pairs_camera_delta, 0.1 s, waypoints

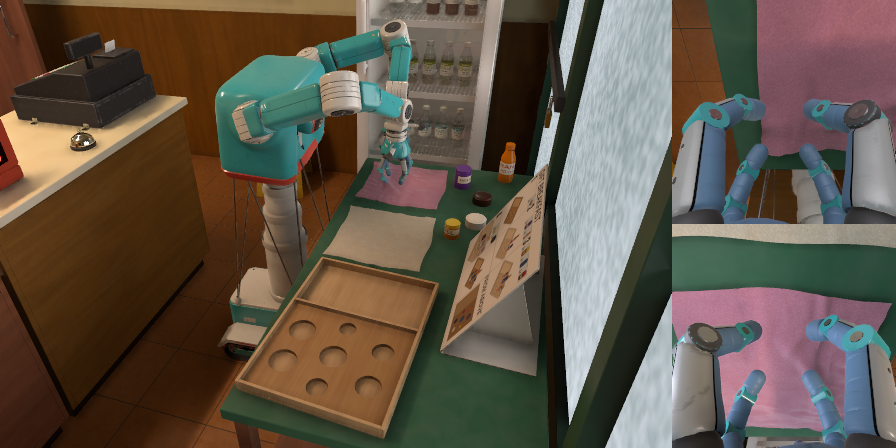R 180 -145 1588, 3 84 55, -46 -47 75, 51, tips 0 -32 123, 32 0 123, 0 32 123, -32 0 123. L 199 -241 1765, 3 83 56, 46 48 -75, 45, tips 0 30 122, 29 0 123, 0 -29 123, -29 0 123. Base. Camera 841, -3 -83 -55

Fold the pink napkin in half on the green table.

R: rotation rx=+0.2 ry=+0.6 rz=+0.2 grip=+1 thumb thumb_x=+0 thumb_y=-1 thumb_z=+0 index index_x=+0 index_y=+0 index_z=+0 middle middle_x=+0 middle_y=+0 middle_z=+0 ring ring_x=+0 ring_y=+0 ring_z=+0 | L: position x=+35 y=-4 z=-16 rotation rx=+0.0 ry=+0.1 rz=+0.0 grip=+7 thumb thumb_x=+0 thumb_y=+3 thumb_z=+1 index index_x=+4 index_y=+0 index_z=+1 middle middle_x=+0 middle_y=-4 middle_z=+0 ring ring_x=-4 ring_y=+0 ring_z=+1
